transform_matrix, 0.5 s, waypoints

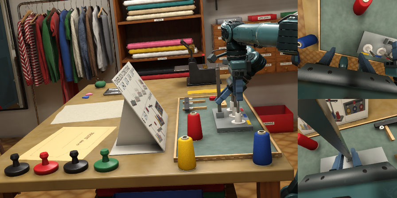R 436 -44 97, 72 0 -70, 0 -100 0, 24. L 386 161 168, 0 1 -100, 0 -100 -1, 72. Base. Camera 539 1387 476, 12 -96 -24, -99 -10 -10
right matrix: 0.698 0.005 0.716 0.436 0.003 -1.000 0.004 -0.044 0.716 0.000 -0.699 0.097; gripper: 0.024
left matrix: 1.000 0.002 0.002 0.386 0.002 -1.000 0.007 0.161 0.002 -0.007 -1.000 0.168; gripper: 0.072
base: 0.000 0.000 0.000

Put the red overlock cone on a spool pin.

right matrix: 0.706 -0.004 0.708 0.420 -0.002 -1.000 -0.003 -0.045 0.708 0.001 -0.706 0.113; gripper: 0.030
left matrix: 0.999 0.003 0.045 0.412 0.002 -1.000 0.007 0.158 0.045 -0.006 -0.999 0.163
